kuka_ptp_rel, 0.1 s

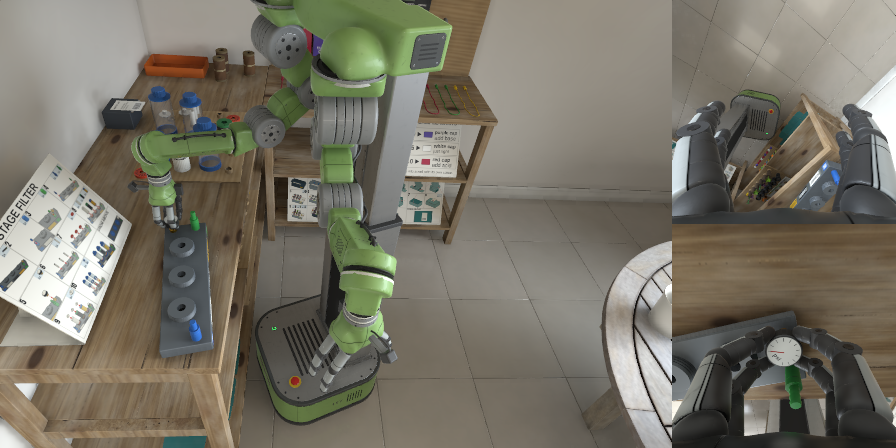R joints -7 -33 77 55 42 -122 160, 435 -158 77, 0 -1 -100, -36 -93 1, 18, tips 19 -17 146, 18 17 146, -18 17 145, -18 -18 145. L joints 73 -43 96 64 106 164 -135, 180 511 222, 0 0 -100, 98 20 0, 126, tips 18 74 147, 18 -74 147, -18 -74 147, -18 74 147. Torso joints 831. Base. Camera 431 861 965, -35 -65 -68, -91 41 8

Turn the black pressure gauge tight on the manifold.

R: GRIP(2.8)
R: SET_thumb({thumb_x 0.0, thumb_y -2.7, thumb_z 1.8})
R: SET_index({index_x 0.0, index_y 3.5, index_z 3.0})
R: SET_middle({middle_x 0.0, middle_y 3.5, middle_z 3.0})
R: SET_ring({ring_x 0.0, ring_y -3.5, ring_z 3.0})
L: PTP_REL {A1 0.00, A2 0.03, A3 -0.05, A4 0.02, A5 0.00, A6 0.00, A7 0.00}
